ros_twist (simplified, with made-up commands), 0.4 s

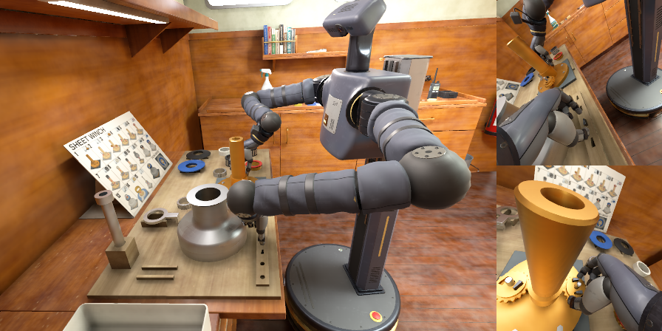R 453 -10 69, 12 23 -97, 88 -47 0, 24, tips 15 19 125, 15 72 125, 7 44 67, -9 40 59, -21 39 53. L 405 324 45, -9 -4 -99, 9 99 -5, 18, tips 15 -24 125, 15 -69 125, 7 -44 74, -10 -40 65, -22 -39 60. Base. Camera 454 867 510, -4 -90 -43, -100 6 -4

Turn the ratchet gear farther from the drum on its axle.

right_twist: {linear: {x: -0.002, y: -0.001, z: 0.000}, angular: {x: 0.01, y: 0.02, z: -0.17}}
right_gripper: {position: 0.009}
right_thumb: {thumb_x: 0.000, thumb_y: 0.000, thumb_z: 0.000}
right_index: {index_x: 0.000, index_y: 0.000, index_z: 0.000}
right_middle: {middle_x: 0.000, middle_y: 0.000, middle_z: -0.005}
right_ring: {ring_x: -0.001, ring_y: 0.003, ring_z: -0.002}
right_little: {little_x: -0.001, little_y: 0.002, little_z: -0.003}
left_twist: {linear: {x: 0.000, y: 0.000, z: 0.000}, angular: {x: 0.00, y: 0.00, z: 0.00}}
left_gripper: {position: 0.018}
left_thumb: {thumb_x: 0.000, thumb_y: 0.000, thumb_z: 0.000}
left_index: {index_x: 0.000, index_y: 0.000, index_z: 0.000}
left_middle: {middle_x: 0.000, middle_y: 0.000, middle_z: 0.000}
left_ring: {ring_x: 0.000, ring_y: 0.000, ring_z: 0.000}
left_little: {little_x: 0.000, little_y: 0.000, little_z: 0.000}
cmd_vel: {linear: {x: 0.000, y: 0.000}, angular: {z: 0.000}}
